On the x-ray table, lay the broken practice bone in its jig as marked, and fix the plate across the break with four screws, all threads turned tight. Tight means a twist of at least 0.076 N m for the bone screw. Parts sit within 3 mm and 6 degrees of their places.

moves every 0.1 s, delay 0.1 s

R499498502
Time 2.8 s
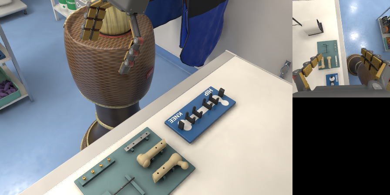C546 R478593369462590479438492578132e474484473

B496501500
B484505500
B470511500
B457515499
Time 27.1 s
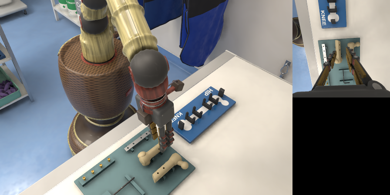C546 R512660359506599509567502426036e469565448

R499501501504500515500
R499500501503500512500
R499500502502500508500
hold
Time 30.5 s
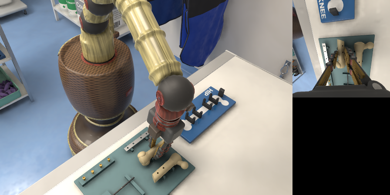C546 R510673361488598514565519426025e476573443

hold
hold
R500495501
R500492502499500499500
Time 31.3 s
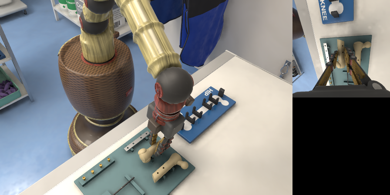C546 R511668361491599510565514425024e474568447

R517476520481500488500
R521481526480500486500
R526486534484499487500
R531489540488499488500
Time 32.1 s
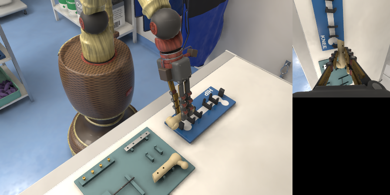C546 R534658389526591468561459432024e462544489

R521512527491498490500
R511510516495499494500
R504505506498500497500
hold
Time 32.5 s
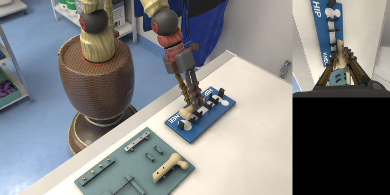C546 R542663399537583459556444439024e462543493

hold
hold
hold
hold
R500499500
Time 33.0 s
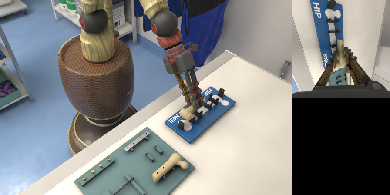C546 R542663399538583459556444439024e462543493

hold
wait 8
R499499501
R499500501500499500500
R499502501
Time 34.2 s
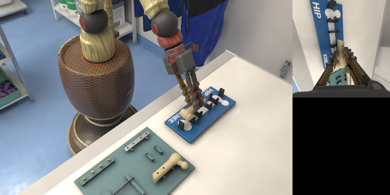C546 R542664399538583459556444439024e462543493

R499503501
R499504501
R499504501500499500500
R499504501
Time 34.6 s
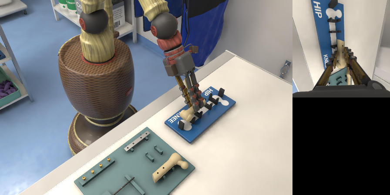C546 R542666399538583459557444439024e463544492

R499504500
R499504501
R499504501
R499504501
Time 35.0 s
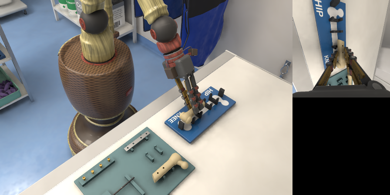C546 R542668399538583460557444440024e464544491

R499504500
R499504500
R499503501
R499502501
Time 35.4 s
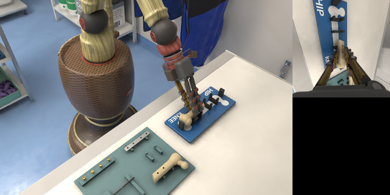C546 R542671399538583460557444440024e465545489

R499501501
R499500501500500499511
hold
hold
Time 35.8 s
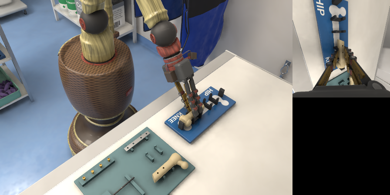C546 R542672399539583460556444440024e465545489

hold
R499499500
hold
hold
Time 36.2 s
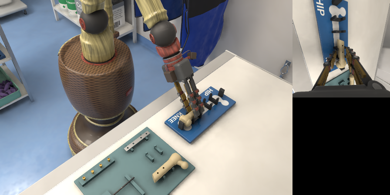C546 R542672399539583460557444440035e465545489

hold
R498496502
R497493503
R494487502
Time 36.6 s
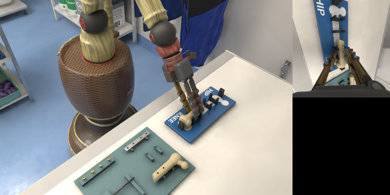C546 R542671400539583460556444440035e464545490

R490483499
R483480490
R477479479
R472481466500501500500
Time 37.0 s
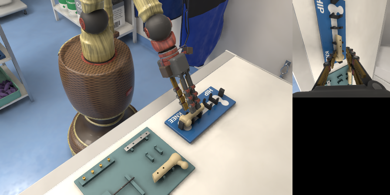C546 R536663395539583459556444440035e459543492

R468484456
R465488451501501501500
R465491451
R466495451
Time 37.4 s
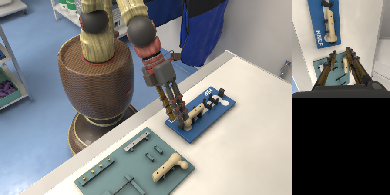C546 R522658375539583461556445438035e457545484

R467500452
R472505456499500501500
R478508463
R487509475
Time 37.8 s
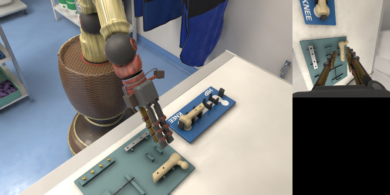C546 R510661356538584461557445438035e456550471

R494507486
R498502496
R499499501
hold
